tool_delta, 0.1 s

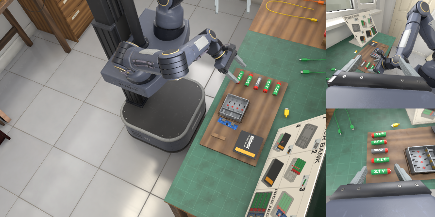R 161 1216 858, 62 72 -32, -46 0 -89, 80. L 134 968 988, -10 42 -90, -99 -4 10, 110. Base. Camera 1270, -13 86 50, 99 15 0

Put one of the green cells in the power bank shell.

R493500507500500500500 L500500500 B500500500
